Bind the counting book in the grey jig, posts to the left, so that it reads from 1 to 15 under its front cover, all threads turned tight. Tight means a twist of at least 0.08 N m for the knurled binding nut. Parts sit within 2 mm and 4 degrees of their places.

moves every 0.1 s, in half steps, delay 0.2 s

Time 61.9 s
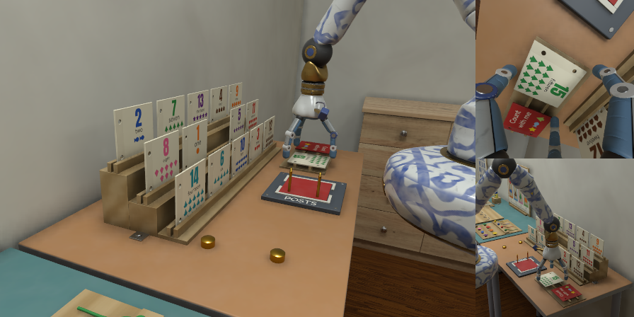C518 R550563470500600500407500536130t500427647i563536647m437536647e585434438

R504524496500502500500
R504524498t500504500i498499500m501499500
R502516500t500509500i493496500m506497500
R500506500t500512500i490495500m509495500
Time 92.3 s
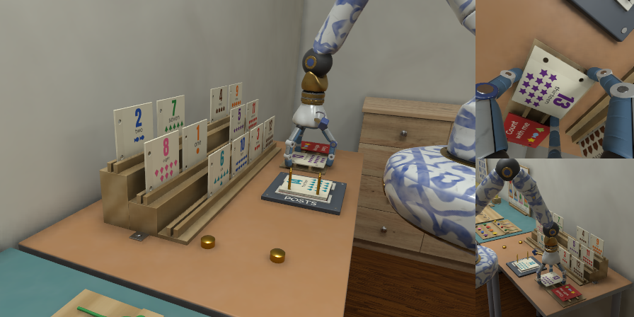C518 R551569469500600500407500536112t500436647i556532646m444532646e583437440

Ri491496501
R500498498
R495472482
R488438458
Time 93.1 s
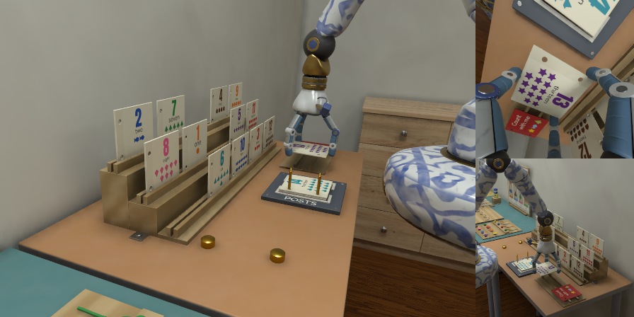C518 R547556454500600501407500536112t500435648i556530647m444531647e586427426

R481490387
R486494408496500498500
R492496440
R495498472498500498500
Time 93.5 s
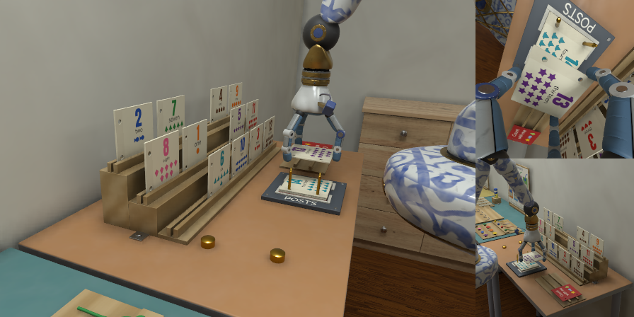C518 R543553430501600500407501537112t500435648i556530647m444531647e585423414

R498498490
hold
hold
hold
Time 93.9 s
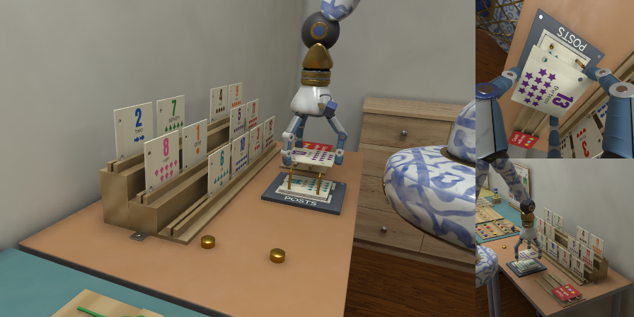C518 R542553427502600499407502537112t500435648i556530647m444531647e584422412

Ri491498501
Rm509498501
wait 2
R496506490
R491512480
R493516480
R498518488
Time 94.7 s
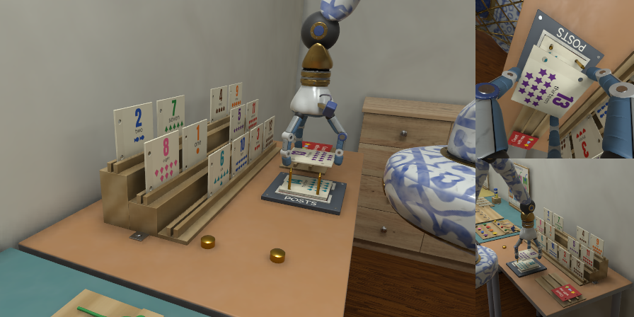C518 R542554425502600499407502537112t500435648i556531647m444531647e583423412

R498518494
R500518498
R500512500
Rm510498501
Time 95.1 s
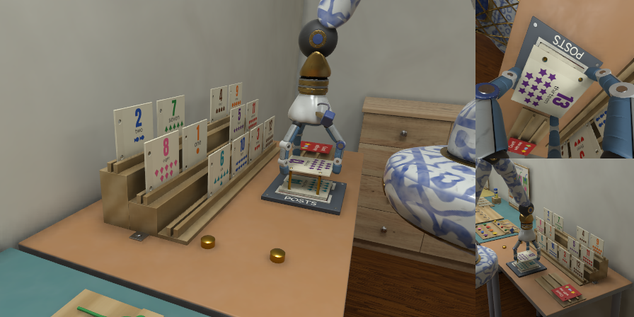C518 R541557423502600499407502537112t500435648i556531647m444531647e580424412

R500500500
hold
Ri490497501
Rm509497501
R500502500
R500516500
R500530500i490498501
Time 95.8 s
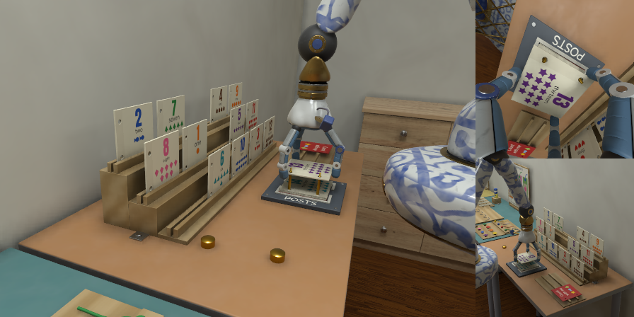C518 R541559423502600499407502537112t500435648i556531647m444531647e579425413

R500536500
R500534500t500501500i493498501m507498501
R500522500i498499500m503499500
R500508500t500499500i501500500m499500500
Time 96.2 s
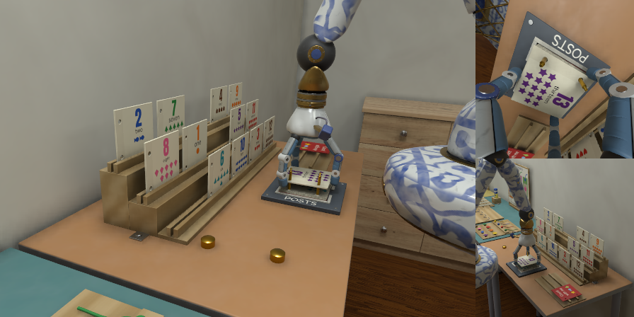C518 R541565423502600499407502536112t500435648i556531647m444531647e574428415

R500502500t500499500m499501500
Rt500498500i501501500m498501500
Rt500497500i502501500m498502500
Rt500496500i503502500m497502500
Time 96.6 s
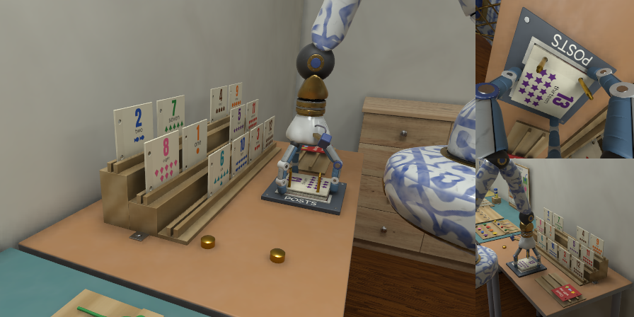C518 R541568423502600500407502537115t500434648i557531647m442532647e571430415

Ri503502500
R500492500t500499500m499501500
R500462500
R500434508t500505499i497500500m503499500
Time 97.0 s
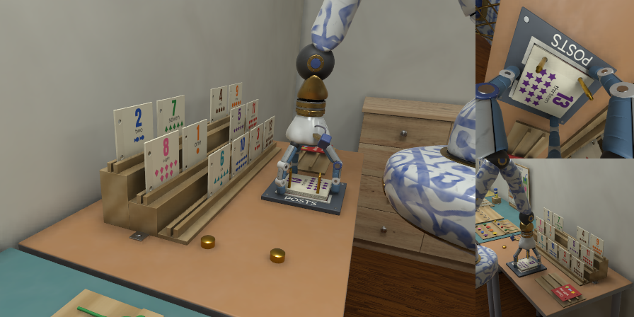C518 R541567423502600499407502537122t500430648i560533647m440534647e572430415

R495426530t500511499i492497500m508496500
R486434557t500511499i490495500m511495500
R479448585t500508500i490495500m510495500
R476458605t500505500i490495500m510494500
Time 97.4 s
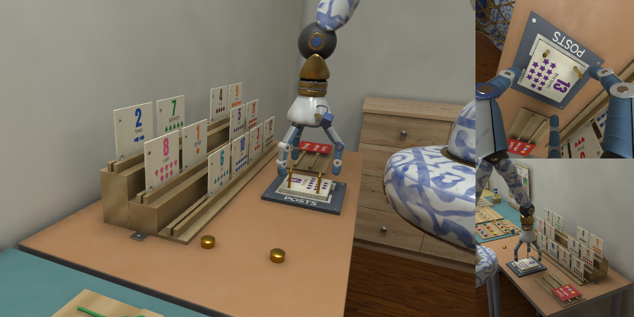C518 R540554427502600499407502536110t500438647i555532647m445531647e583423414

R475464613t500504500i490494500m510494500
R475466615t500505500i490494500m510494500
R477472617t500507500i490494500m510494500e494524552
R477480617502500502500t500508500i490494500m510494500e492530556
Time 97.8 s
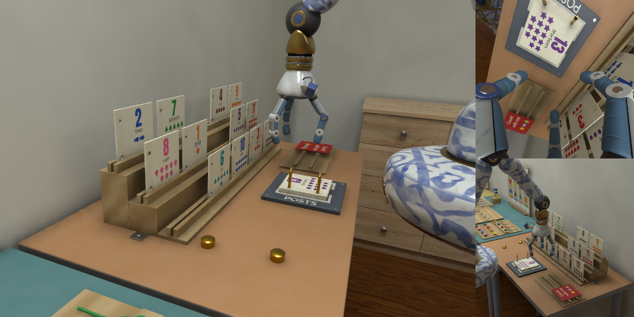C518 R535545450502600498407502536086t500445647i543525647m457525647e584426422

R479486617t500509500i489494500m511494500
R479490615504500502500t500512500i489494500m511494500
R480496605t500512500i489494500m511494500
R481502585502500504500t500512500i489494500m511494500
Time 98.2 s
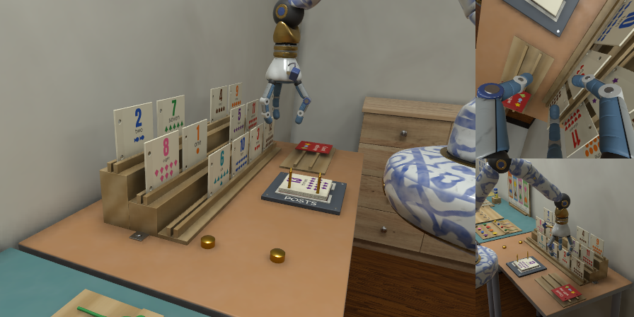C518 R530541475502600499407502536061t500456647i531518647m469517647e581434435

R482510553t500513500i495497500m505497500
R483516525t500513500i495497500m504497500
R488512508t500502499i495497498m504497498
Rt500504498i491494497m509495497
